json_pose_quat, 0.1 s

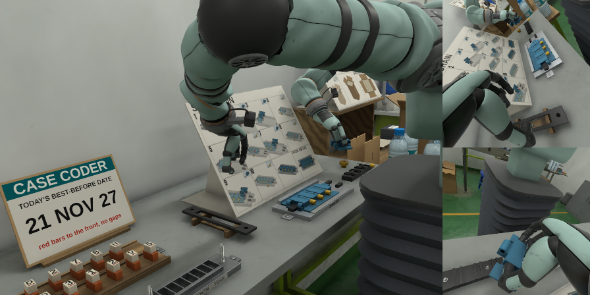R 346 -200 102, -31 -30 -90, -70 72 0, 24, tips 13 14 91, 13 64 91, 6 38 53. L 351 271 152, 0 0 -100, -34 94 0, 33, tips 13 -8 92, 13 -71 92, 5 -37 62. Base. Camera -141 850 395, 66 -71 -25, -74 -67 -5
{"right": {"position": [0.346, -0.200, 0.102], "rotation": [0.203, 0.368, -0.904, 0.082], "gripper": 0.024, "thumb": [0.013, 0.014, 0.091], "index": [0.013, 0.064, 0.091], "middle": [0.006, 0.038, 0.053]}, "left": {"position": [0.351, 0.271, 0.152], "rotation": [0.001, -0.174, 0.985, -0.002], "gripper": 0.033, "thumb": [0.013, -0.008, 0.092], "index": [0.013, -0.071, 0.092], "middle": [0.005, -0.037, 0.062]}, "base": [0.000, 0.000, 0.000]}

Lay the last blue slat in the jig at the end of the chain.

{"right": {"position": [0.338, -0.166, 0.091], "rotation": [0.191, 0.483, -0.848, 0.108], "gripper": 0.009, "thumb": [0.014, 0.023, 0.089], "index": [0.015, 0.054, 0.088]}, "left": {"rotation": [0.001, -0.174, 0.985, -0.003], "gripper": 0.034, "thumb": [0.013, -0.008, 0.093]}}
